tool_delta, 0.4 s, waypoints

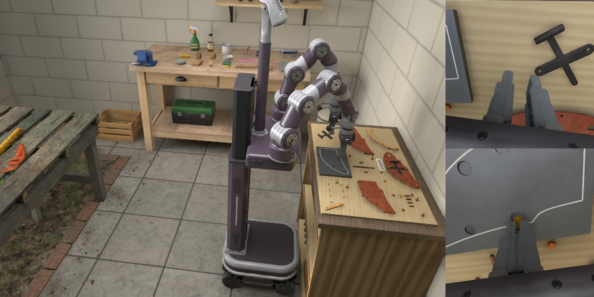R 633 1039 1634, 0 100 0, 15 0 99, 3. L 620 1009 1825, 0 100 0, 32 0 95, 20. Base. Camera 1097, 0 53 85, 100 -1 0

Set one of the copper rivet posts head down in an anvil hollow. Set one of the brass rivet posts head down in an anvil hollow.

R501497510500500500497 L500500500500500500500 B500500500
